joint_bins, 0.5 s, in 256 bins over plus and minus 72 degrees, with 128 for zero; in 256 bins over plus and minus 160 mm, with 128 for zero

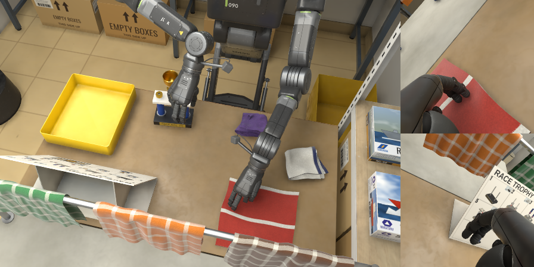R joints 114 27 -112 100 71 -75 94, 532 -106 258, 0 0 -100, 96 -29 0, 57, tips 15 11 125, 24 83 125, 6 83 125, -10 40 66, -21 39 60. L joints 51 2 -22 47 22 -57 -7, 666 111 17, 0 0 -100, -94 34 0, 88, tips 15 5 124, 24 -98 125, 6 -99 125, -10 -40 66, -21 -39 60. Torso joints 346. Base. Camera 1177 70 1173, -53 -11 -84, -22 98 1

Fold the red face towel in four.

128 128 128 128 128 128 128 153 128 128 128 128 128 128 128 128 128 128 128 128 128 128 128 127 121 123 130 121 127 138 234 128 128 128 128 127 128 128 128 128 128 128 128 128 128 128 128 128 128 128
